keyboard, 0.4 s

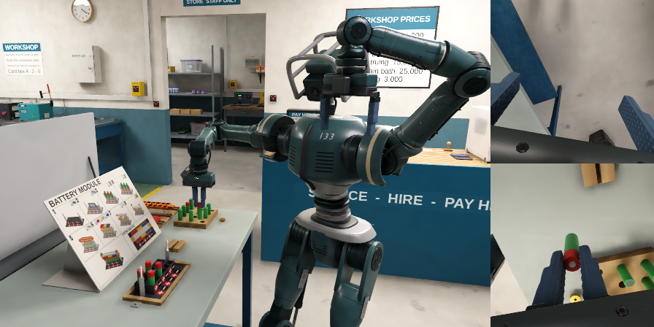R -168 468 1298, 0 100 1, -97 0 22, 17. L 235 116 845, 0 100 0, 68 0 -73, 110. Base. Camera 610, 0 23 97, 100 -1 0

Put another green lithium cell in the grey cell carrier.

R> a17 f6 s91 x17
